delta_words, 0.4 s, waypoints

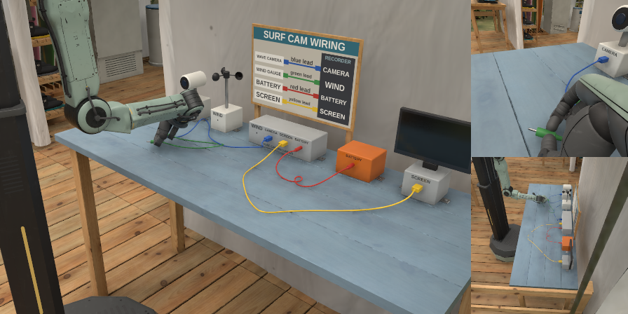R -282 673 1561, -50 86 -2, -6 -1 100, 0, tips 22 42 129, 25 66 131, 8 54 76, -13 51 68. Base. Camera 1491, 0 42 91, 100 0 0

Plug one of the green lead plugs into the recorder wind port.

R right 80 up 34 near 9 tipaway 1 cw 15 tipleft 6 open 1t501507497i501493497m500500500r500501499
